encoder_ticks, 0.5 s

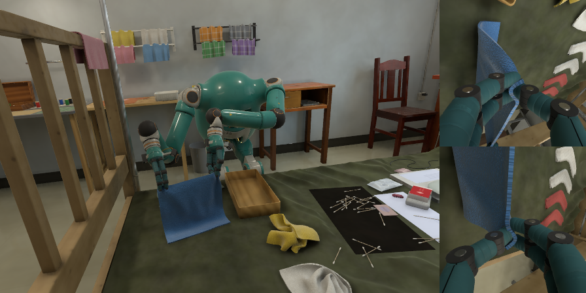R joints 59 33 35 107 36 -98 -18, 631 -414 196, 65 13 -75, 73 16 67, 0, tips 0 -7 146, 12 3 147, -12 4 147. L joints 113 7 -60 74 32 -89 -80, 592 -212 196, 55 -15 -82, 81 34 48, 0, tips 0 5 145, 12 1 145, -12 -2 147. Torso joints 171. Base. Camera 1448 -365 597, -93 19 -32, 22 97 -6
2719,2427,2450,3266,2454,934,1845,0,0,-7,146,12,3,147,-12,4,147,3339,2124,1366,2891,2415,1030,1132,0,0,5,145,12,1,145,-12,-2,147,171,0,0,2048

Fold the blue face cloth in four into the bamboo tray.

2639,2387,2483,3310,2465,956,1811,0,0,23,125,12,-20,133,-12,-22,132,3295,2100,1323,2921,2381,1017,1178,0,0,-22,127,12,20,133,-12,23,132,171,0,0,2048
